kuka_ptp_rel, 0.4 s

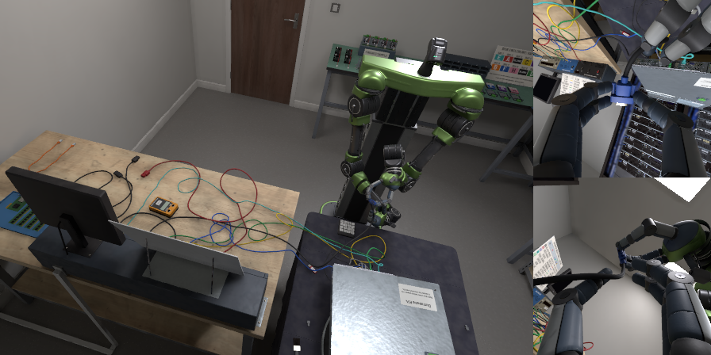R joints -42 5 81 -109 -87 109, 503 -79 1043, 28 -46 84, -74 45 50, 26, tips 0 -22 145, 12 21 146, -12 21 147. L joints -48 22 126 -49 -108 -73, 522 -107 1113, 68 -46 -57, 40 88 -24, 26, tips 0 23 145, 12 -21 146, -12 -21 146. Torso joints 580. Base. Camera 1522 -438 2107, -70 -11 -70, -24 97 8

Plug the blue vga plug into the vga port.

R: PTP_REL {A1 0.62, A2 -1.47, A3 9.11, A4 5.28, A5 2.22, A6 -9.83}
L: PTP_REL {A1 -0.05, A2 -0.01, A3 0.05, A4 -0.06, A5 -0.03, A6 -0.02}
L: GRIP(11.6)
